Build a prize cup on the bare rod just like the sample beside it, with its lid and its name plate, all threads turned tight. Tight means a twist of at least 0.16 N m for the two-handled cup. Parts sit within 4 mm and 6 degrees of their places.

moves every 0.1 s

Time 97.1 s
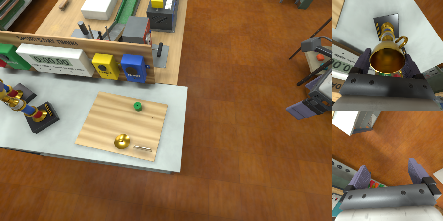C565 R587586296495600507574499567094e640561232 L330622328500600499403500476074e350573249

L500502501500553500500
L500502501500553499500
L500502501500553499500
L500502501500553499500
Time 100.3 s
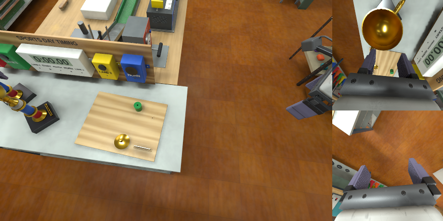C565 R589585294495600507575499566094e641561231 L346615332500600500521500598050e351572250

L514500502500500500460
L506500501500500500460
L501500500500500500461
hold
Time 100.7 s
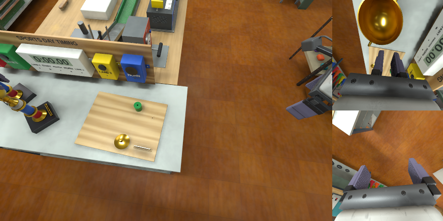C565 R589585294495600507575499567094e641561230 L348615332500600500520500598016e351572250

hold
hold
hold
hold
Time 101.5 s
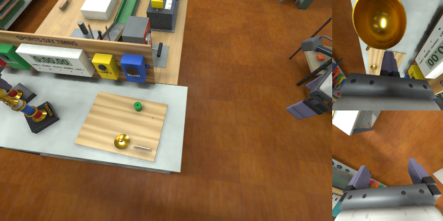C565 R589585294495600507575499566094e641561231 L348620331500600500521500598000e351573250

L502508488
L500503480500499500500
L488500468500498500500
L474500461500497500500
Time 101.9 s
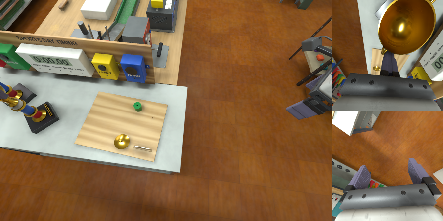C565 R589585294495600507575499567094e641561230 L345621321500600500519500598000e348571241

L457500468500497500500
L446500484500497499500
L444499505500497500500
L449499520500497500500
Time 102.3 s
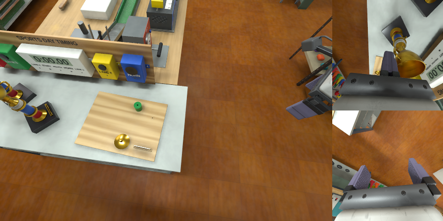C565 R589585294495600507575499566094e641561231 L322621317500600500514500599000e346570237

L464500529500498500500
L481501533500498501500e521507550
L490501534
L501499537500498501500
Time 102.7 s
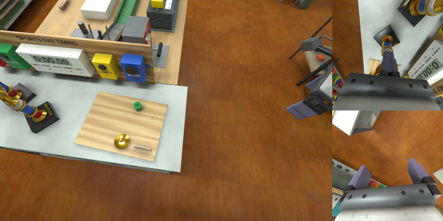C565 R589585294495600507575499567094e641561231 L314622331501600500511500599000e356574259

L519500543
L531500539500498501500
L534499524500498501500
L532500510500498500500
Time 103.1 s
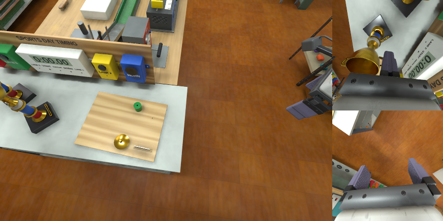C565 R589585294495600507575499567094e641561230 L326621343500600500508500600000e365574272

L532500506500498500500
L537500499500498500500
L541500488e479499468
L538500475500498500500
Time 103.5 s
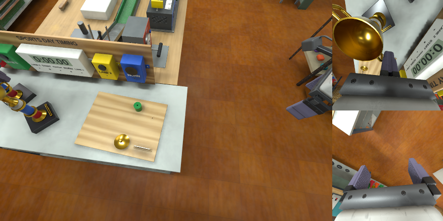C565 R589585294495600507575499566094e641561230 L342621340499600500506500600000e358575262

L529500462500497499500
L516500452500497499500
L493501449500497499500
L472500454500497499500
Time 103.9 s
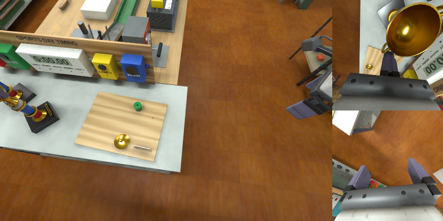C565 R589585294495600507575499566094e641561231 L345622320499600501501499600000e348571241

L453500468499497499500
L443500485499497499500
L444499505500498500500
L450500520500498500500
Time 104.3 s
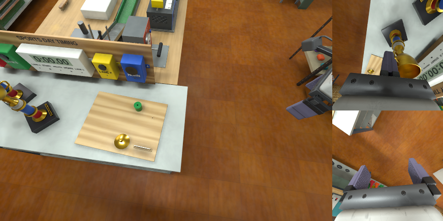C565 R589585294495600507575499566094e641561231 L321621317501600500497500600000e347570237

L466501530500498500500
L483500534500498501500
L492500536500498501500
L506500541500498501500
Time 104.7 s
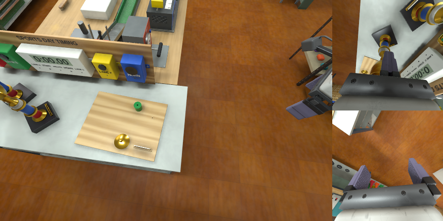C565 R589585294495600507575499566094e641561231 L314622331501600500494500600000e357575260

L524500545500497501500
L536500536e516498522
L540499521500498501500
L539500510500498501500
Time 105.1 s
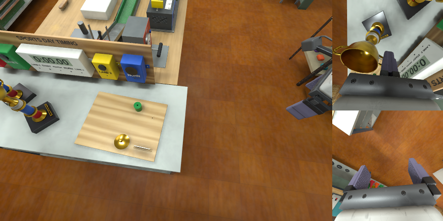C565 R588585294495600507575499567094e641561230 L329622344500600500490500600000e364575270

L541500500501498500500
L543500489500498499500
L539500475500498500500
L528500461500497500500
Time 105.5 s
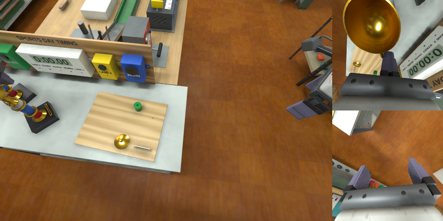C565 R589585294495600507575499567094e641561230 L346622337499600500487499599000e355576257

L512500451500497499500
L490500449500497499500
L470500455499497499500
L452500468499497499500
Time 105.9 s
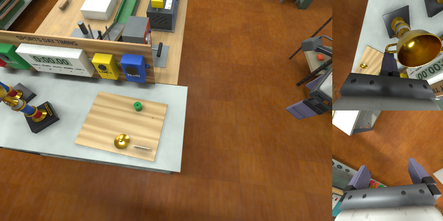C565 R589585294495600507575499566094e641561231 L339622317500600500483500598000e346570237

L443499485500497499500
L443499505500497500500
L451500521
L469501532500498500500e519511551
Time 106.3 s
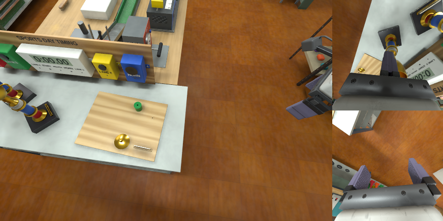C565 R589585294495600507575499566094e641561231 L316622320501600500479500598000e348573243

L484501537500498501500
L496499540500498501500
L515500544500498501500
L531500544500497501500
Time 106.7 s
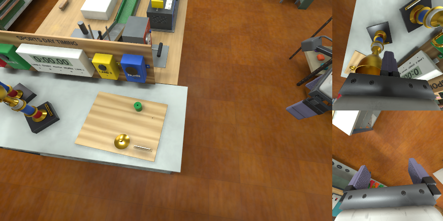C565 R589585294495600507575499567094e641561231 L317622335501600500476500597000e361575267

L541500532
L545499519500498501500
L544500504500498501500
L544500491500498500500
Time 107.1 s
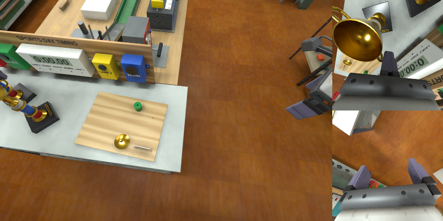C565 R589585295495600507575499567094e641561231 L338622344499600500472500596000e361576267

L540500479500497499500e478498463
L530500464500497499500e475490456
L516500452500497499500
L493501447500497499500
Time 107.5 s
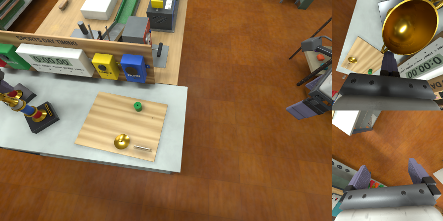C565 R589585294495600507575499567094e641561230 L347622327500600500468500595000e350573248

L473500450500497499500
L455500463
L444500480499498500500
L444500502499497500500
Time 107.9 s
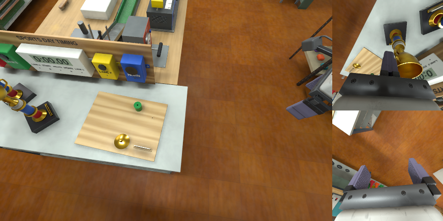C565 R589585294495600507575499566094e641561231 L327622314500600500464500593000e346569234

L450500519500497500500
L468500527500498500500
L484499526500498501500
L494494514
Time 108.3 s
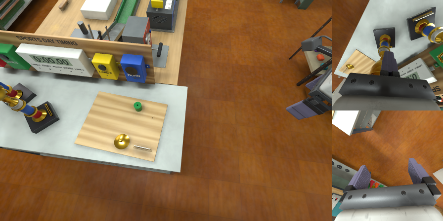C565 R589585294495600507575499566094e641561231 L315622324501600500461500592000e352574251

L500488502500500501540
L501485498500500500540
L505486501500500500540
L515489506500500500540
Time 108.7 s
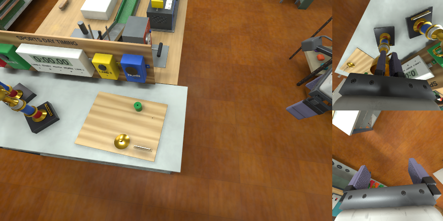C565 R589585294495600507575499567094e641561230 L316616324500600500461500592013e352573251

L524493508500500500540
L528497509500500500540
L528499509500500500540
L523500508500500500540
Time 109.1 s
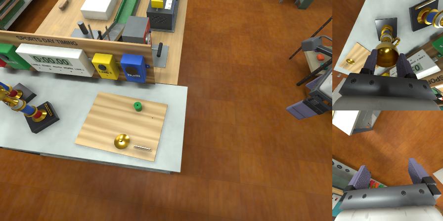C565 R589585294495600507575499566094e641561231 L328614328500600500461500592053e351573250

L516501505500500500540
L508501503500500499532
hold
hold
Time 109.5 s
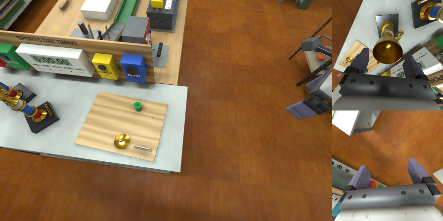C565 R589585294495600507575499567094e641561231 L331615329500600500461500592089e351573250

hold
L500508500500498500500
L500516500500497500500
L500518499500497500500
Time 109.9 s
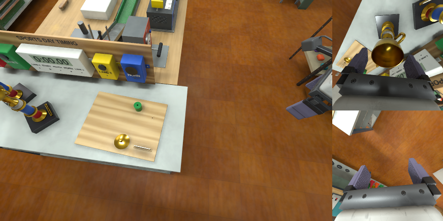C565 R589585294495600507575499567094e641561231 L331619329501600500459500591090e351574250

L500515499500497501500
L500508500
hold
hold
L499500500500500500460
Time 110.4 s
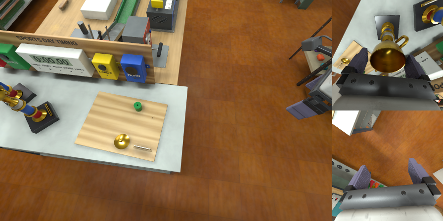C565 R589585294495600507575499567094e641561230 L331622329500600500457500590090e351575250

L500500500500500500460
L500500500500500500460
hold
L500500500500500500460
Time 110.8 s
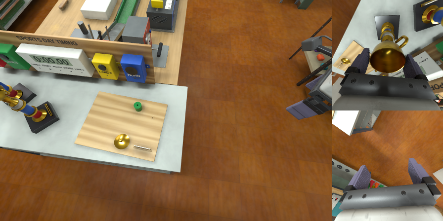C565 R589585294495600507575499567094e641561230 L331622329500600500457500590077e351575250

L500500500500500500460
L500500500500500500490
L500500500500500500490
L500500500500500500490
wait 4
L500501500500506500500e500497499
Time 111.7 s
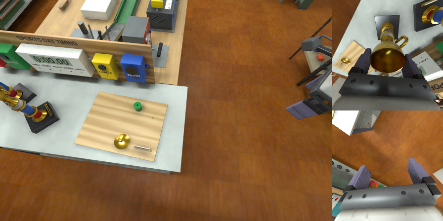C565 R589585294495600507575499566094e641561230 L331622329500600500458500591074e351575250

L500502500500513500500
L500504500500523500500
L500505500500530500500
L500505500500530500500
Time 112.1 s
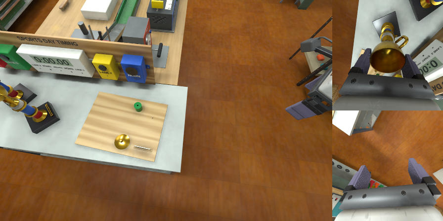C565 R587586296495600507574499567094e640562232 L330623328500600500492500600074e350575249

L500505500500526500500
L500505500500525500500
L500505500500525500500
L500505500500522500500
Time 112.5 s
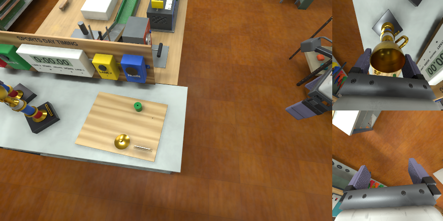C565 R587586296495600507574499567094e640562232 L330623328500600500524500597074e350575249

L500505500500518500500
L500505500500513500500
L500505500500509500500
L500505500500506500500
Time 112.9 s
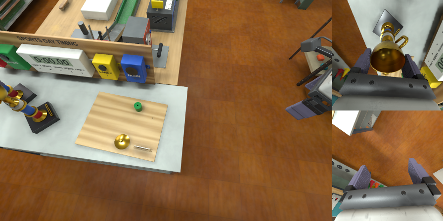C565 R587586296495600507574499567094e640562232 L330623328500600500543500590074e350575249

hold
hold
L500505500500503500500
L500505500500505500500
L500505500500508500500
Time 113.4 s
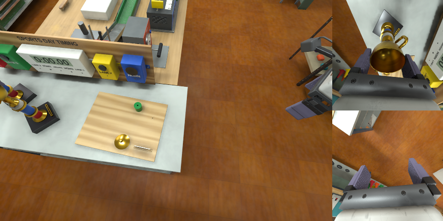C565 R587586296495600507574499567094e640562232 L330623328500600501545500589074e350575249

L501500500500499500500
L501500499
hold
hold
